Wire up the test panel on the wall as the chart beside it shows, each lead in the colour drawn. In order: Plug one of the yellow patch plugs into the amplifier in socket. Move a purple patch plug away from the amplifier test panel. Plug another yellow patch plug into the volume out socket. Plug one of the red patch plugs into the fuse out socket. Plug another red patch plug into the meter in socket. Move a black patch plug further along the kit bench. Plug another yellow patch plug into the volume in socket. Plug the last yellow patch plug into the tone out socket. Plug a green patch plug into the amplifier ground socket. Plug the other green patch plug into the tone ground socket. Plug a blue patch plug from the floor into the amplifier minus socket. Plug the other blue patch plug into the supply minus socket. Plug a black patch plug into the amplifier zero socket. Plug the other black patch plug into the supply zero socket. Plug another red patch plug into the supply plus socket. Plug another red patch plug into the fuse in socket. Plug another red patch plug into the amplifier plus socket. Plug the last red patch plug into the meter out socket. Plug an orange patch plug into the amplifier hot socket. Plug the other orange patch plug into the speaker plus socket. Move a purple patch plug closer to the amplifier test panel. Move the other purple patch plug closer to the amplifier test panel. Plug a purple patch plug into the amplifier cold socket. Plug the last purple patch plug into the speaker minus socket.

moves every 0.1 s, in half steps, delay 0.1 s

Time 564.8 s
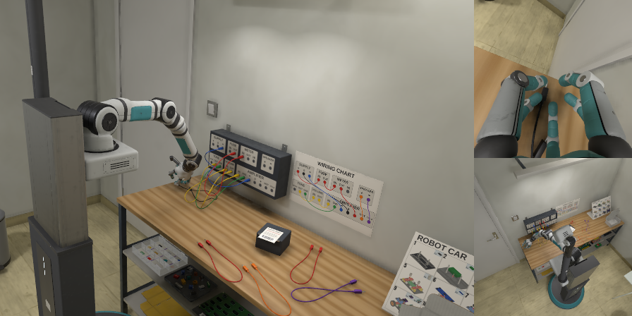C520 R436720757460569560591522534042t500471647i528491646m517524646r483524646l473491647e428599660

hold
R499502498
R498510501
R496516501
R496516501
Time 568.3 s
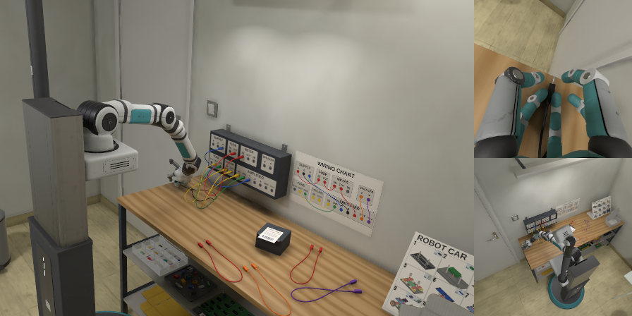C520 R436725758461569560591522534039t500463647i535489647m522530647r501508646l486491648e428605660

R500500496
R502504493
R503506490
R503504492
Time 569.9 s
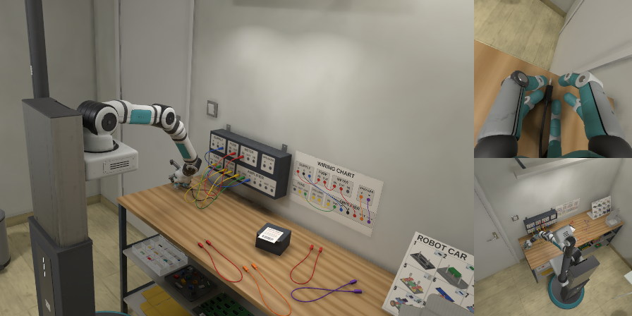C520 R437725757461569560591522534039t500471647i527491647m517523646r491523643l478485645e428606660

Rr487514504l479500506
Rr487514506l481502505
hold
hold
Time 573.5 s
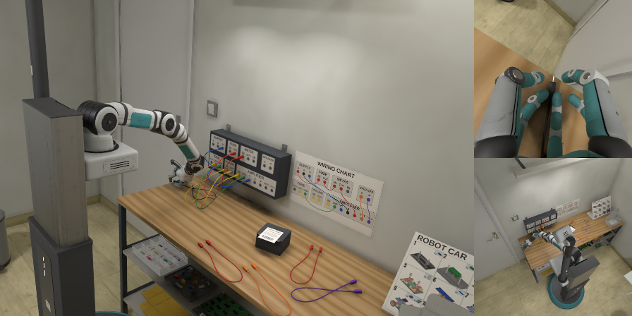C520 R435725758452570553585522548039t500463647i535489647m522530647r502509646l487492647e428613658

hold
hold
hold
Rr496506500l510506495
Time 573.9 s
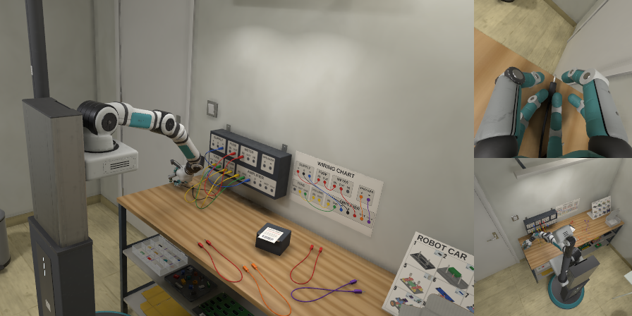C520 R435725758452570553585522548040t500463647i535489647m522530647r502510646l486492648e428613658

Rr494509501l511506495
Rr493508501l512505495
Rr490504500l510504495
Rr493496499l509503495
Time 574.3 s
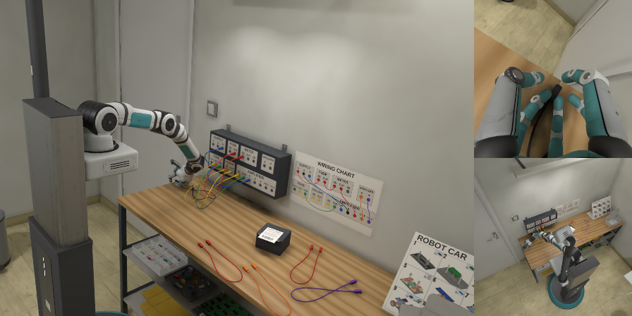C520 R435725758452570553585522548047t500463647i535489647m522530647r498520647l495495645e428613658

Rr497488498l508503496
hold
hold
hold
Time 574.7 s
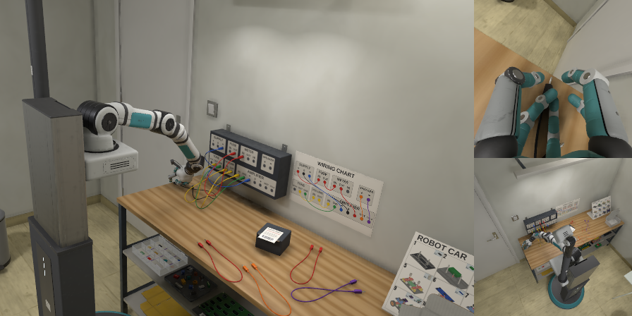C520 R435725758452570553585522548042t500463647i535489647m522530647r492511645l503498641e428613658

hold
hold
R498488494
R495480491
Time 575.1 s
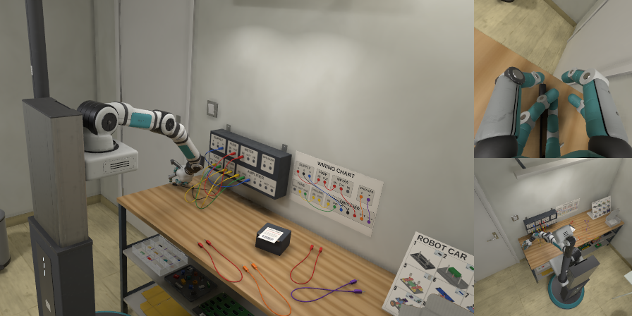C520 R435724757452570553585522548041t500463647i535489647m522530647r493509645l504498640e428611659

R492470490
R489468489
R493472492
R495480493
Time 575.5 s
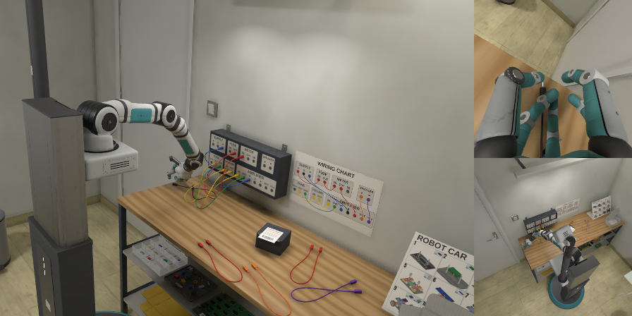C520 R434719756452569553585522548041t500463647i535489647m522530647r493509645l504498640e429602660

R498488494
hold
hold
Rt500508500i492502500m495493500r494508502l486499506
Rr494509500l489500502
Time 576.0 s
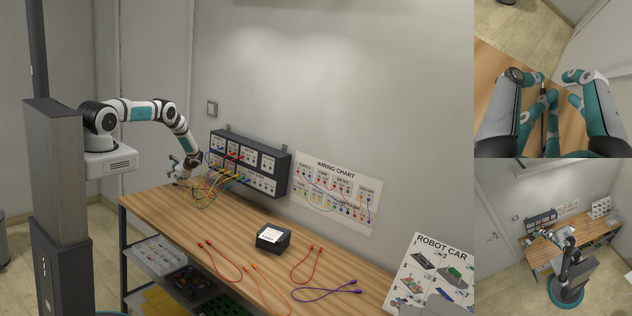C520 R433717755452570553585522548040t500463647i535489647m522530647r493509645l504498640e429600660

Ri493502500r493510500l489499502
Rr492511501l489497501
Rl489497501
Rl488496502
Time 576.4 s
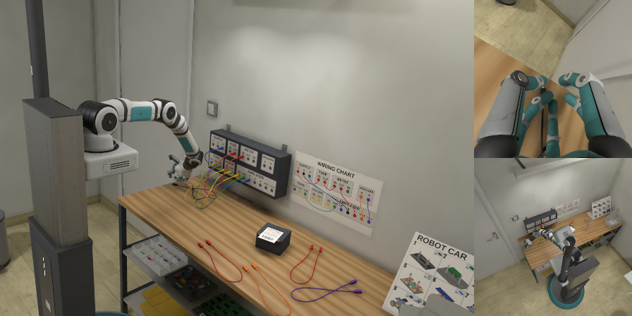C520 R433717755452570553585522548040t500471647i527491647m517523647r485521646l490497643e429600660

Rl486496503
Rl486495503
hold
hold
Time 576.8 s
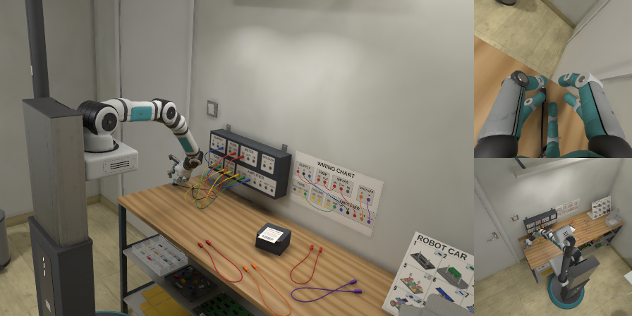C520 R433718755452570553585522548042t500471647i527491647m517523647r482525647l475492646e429600660

hold
R493486492l499500500
R487474488502502499500
R485466489505504496500
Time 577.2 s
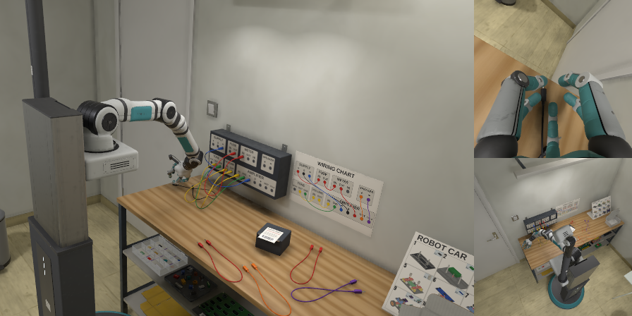C520 R432716755452569554585522548043t500471647i527491647m517523647r482525647l471490647e428596660

R483466489510506492500
R486472492513510484500
R493482494514514474500
R497490497511514466500
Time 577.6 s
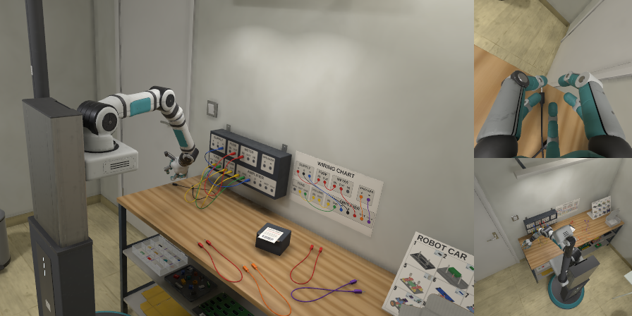C520 R430710754462569562590510544043t500471647i527491647m517523647r482525647l471491647e425582661

R501496497505512462500
R502500499497510458500
R503500501487508456500
R500502500477504455500
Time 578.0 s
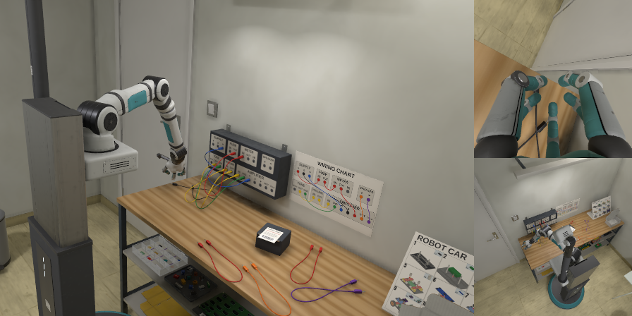C520 R431710754490575565591482536043t500471647i527491647m517523647r482525647l471491647e416575664

R499502503469500456500
R501500504469500464500
R502496506474500476500
R503496503475500479500
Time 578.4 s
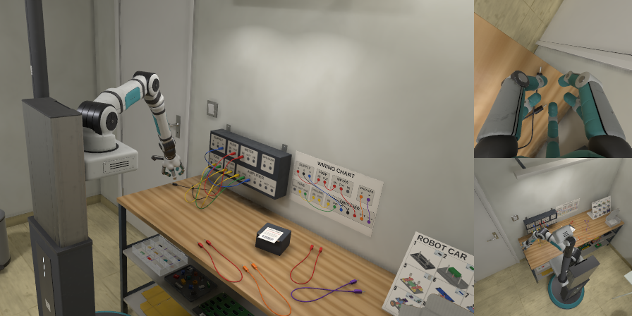C520 R432711754514587547584464542043t500471647i527491647m517523647r482525647l471491647e407574667

R505498502472500483500
R505498502470502488500
R503500501470500499500
R502502499473498512500
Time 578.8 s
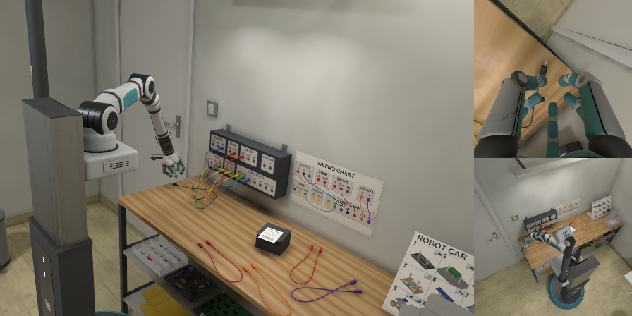C520 R433711755523593528580465549043t500471647i527491647m517523647r482525647l471491647e404579669

R503504497479494525500
R503504497487492535500
R502504499495490543500
R502504499503486548500
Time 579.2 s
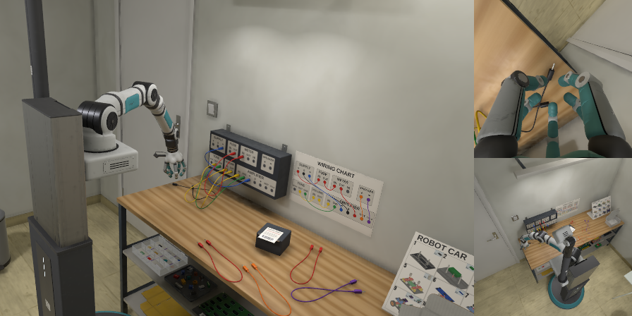C520 R433713754502599514582490557043t500471647i527491647m517523647r482525647l471491647e411588668

R504506500510486550500
R505510502517486545500
R505516502519490533500
R504524500514494520500
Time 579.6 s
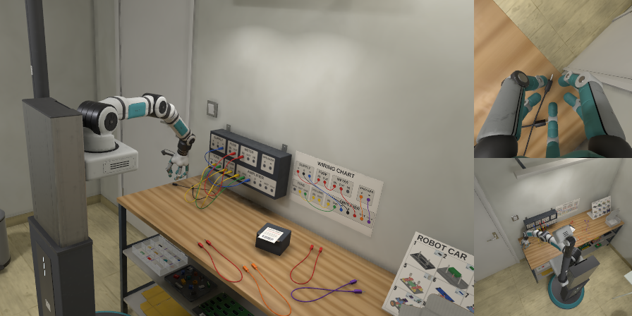C520 R432715755467592520575512565043t500471647i527491647m517523647r482525647l471491647e420601664

R501526497509496512500
R500522496
R500512496
hold
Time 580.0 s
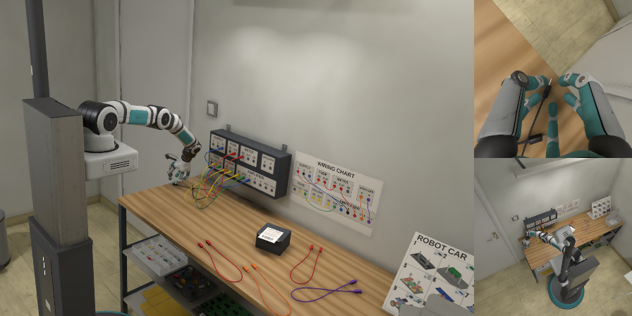C520 R432720756460588524572515568043t500471647i527491647m517523647r482525647l471491647e422610662

hold
hold
R499504498
R497510499500502500500
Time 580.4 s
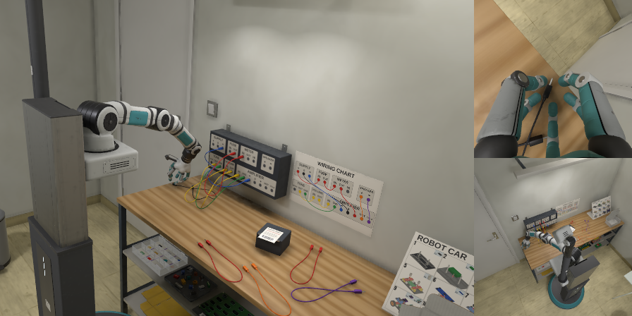C520 R433721756460588524572514568043t500471647i527491647m517523647r482525647l471491647e422611662

R495514498
R497514499
R497514497
R497508499
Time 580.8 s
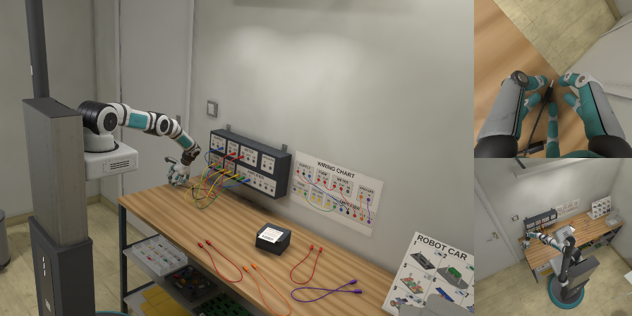C520 R432725756460588524573514567042t500471647i527491647m517523647r482524646l471491647e421617661

hold
hold
R496502495r499503502l497501501
Rr499504502l496501501
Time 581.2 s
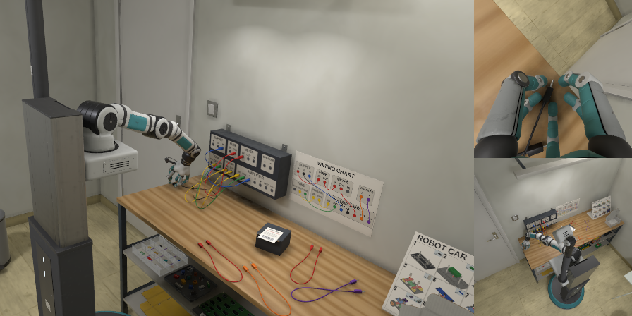C520 R432725756460588524573514567042t500471647i527491647m517523647r483524646l472490646e420618661

Rr498505503l495502502
Rt500492500i508498500m505507500r506492501l509505501
Rr507491501l510505501
Rr505492500
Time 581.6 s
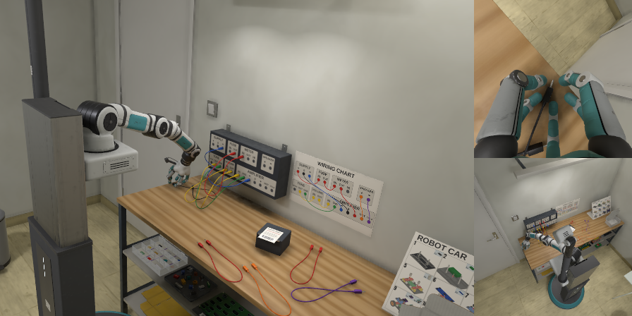C520 R432725756460588524573514567045t500466647i532490647m520527646r487519648l478493647e420619661

Rr501498501l502500501
R499498496r498500502l497500502
Rr499500502
Rr500500502l497499502
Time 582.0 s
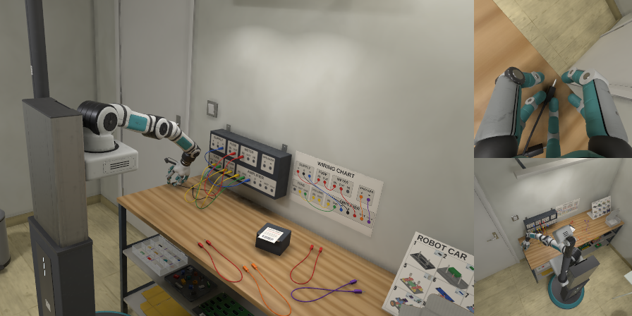C520 R432725756460588524573514567047t500463647i535489647m522530647r489517648l480493648e420619660

Rr500502502l497499502
Rr499503502l497498502
Rr498504502l497497502
Rr499504503l496496502
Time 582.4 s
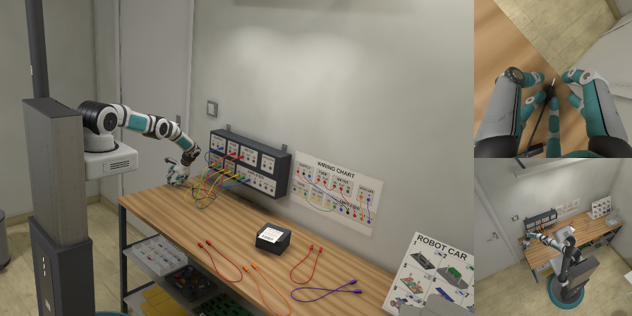C520 R432725756460588524573514567046t500463647i535489647m522530647r491517649l481492649e420619660

hold
hold
Rl500500501
Rr508483490l516509494
Rl517509493
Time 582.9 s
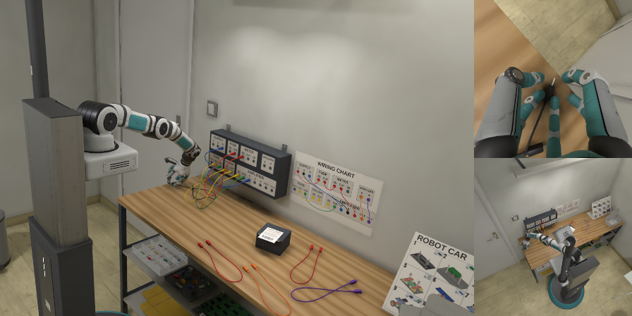C520 R432725756460588524573514567045t500463647i535489647m522530647r492517650l481490649e420619660

hold
Rr499490496l506509496
Rr495492498
hold
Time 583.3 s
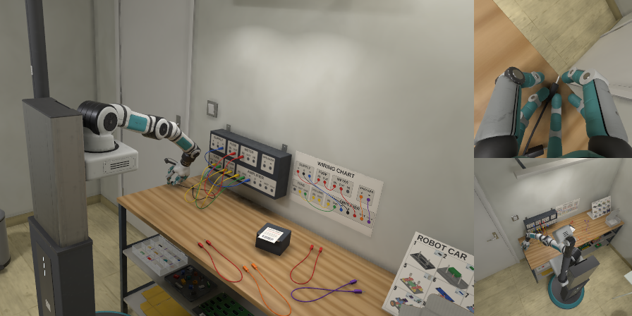C520 R432726756460588524573515567040t500463647i535489647m522530647r500511645l490490647e420619660

hold
Rr496491498
Rl505509496
hold
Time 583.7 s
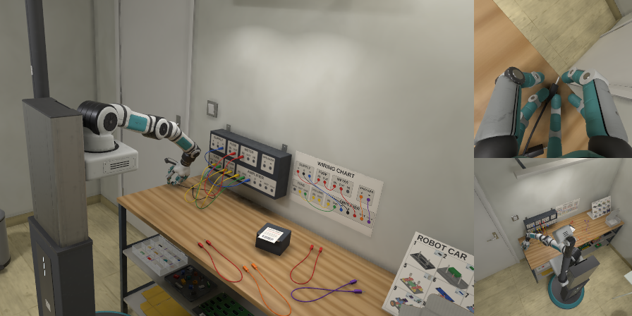C520 R432726756460588524573514567041t500463647i535489647m522530647r498512646l489491647e420619660

hold
R498478494
R495456493
R495434491
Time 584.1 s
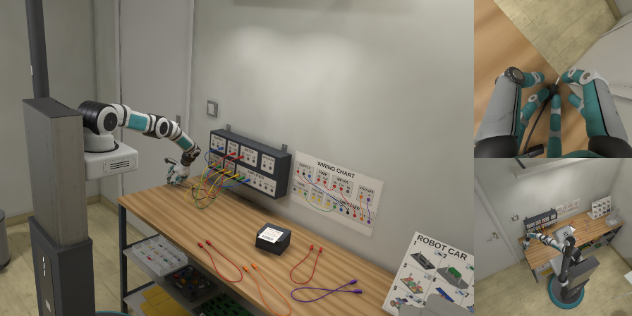C520 R432723756460588525573514567041t500463647i535489647m522530647r498513647l489491647e421610662

R493428488
R495438491
R495458493
R499478496
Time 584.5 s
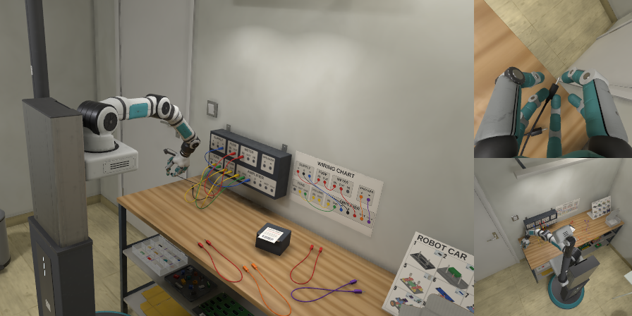C520 R430710755460588525573514567041t500463647i535489647m522530647r498513647l489491647e422593664

R499490498
hold
hold
R500478496500504500500
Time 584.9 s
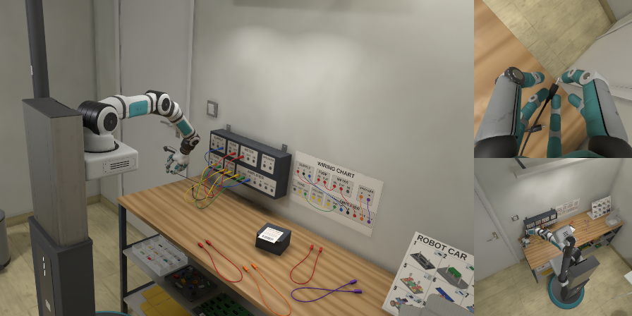C520 R430708755460588524573514567041t500463647i535489647m522530647r498513647l489491647e421592664

R500454494497508499500
R501430491497510497500
R498414490497514497500
R500398489499516496500
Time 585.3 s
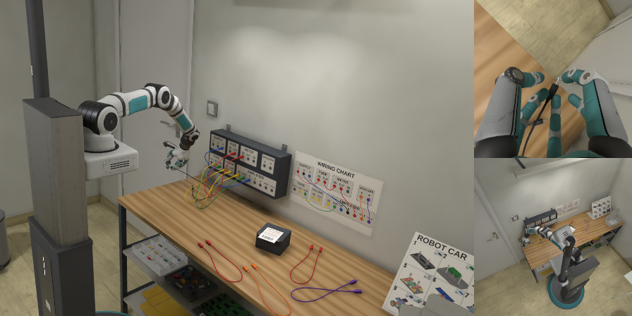C520 R431697754463589526577514562041t500463647i535489647m522530647r498513647l489491647e420576663

R499394485500516496500
R498392484502516495500
R496392484502516495500
R496392482503516497500
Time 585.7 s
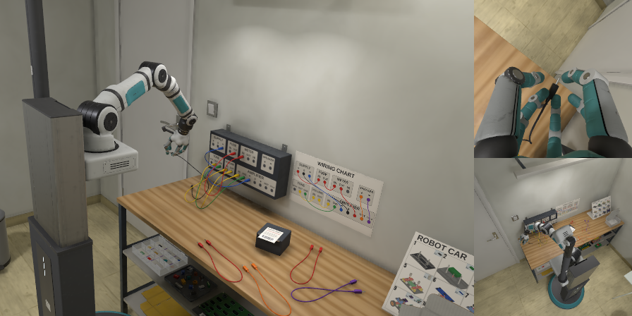C520 R430674752470590531585511552041t500463647i535489647m522530647r498512647l489491647e416553656

R495394481505516496500
R494394479507516495500
R491394476507516495500
R488394475509516495500
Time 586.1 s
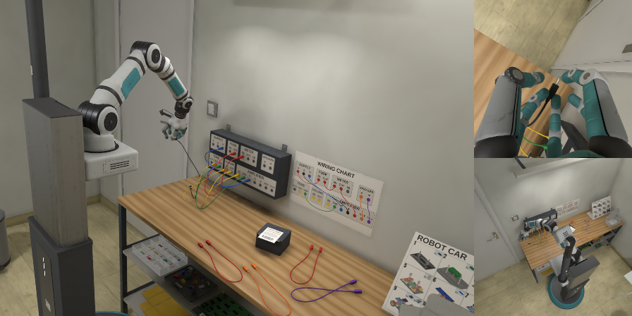C520 R429650748477589539591506541041t500463647i535489647m522530647r498513647l489491647e410534644

R488394475511516494500
R488396473511516496500
R487398471512516498500
R488398468514516497500
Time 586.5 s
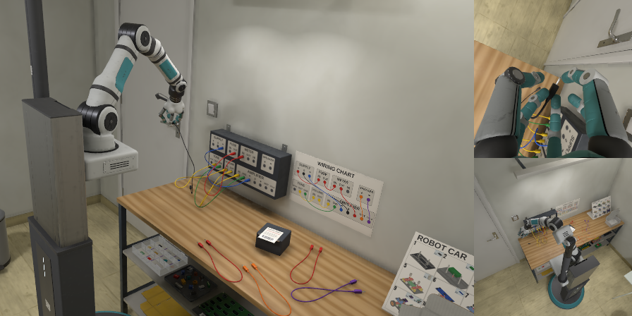C520 R427627743486586548596499529041t500463647i535489647m522530647r498512647l489491647e403519628

R488396468516514496500
R487398466516514496500
R490400461516516498500
R496404455518518497500
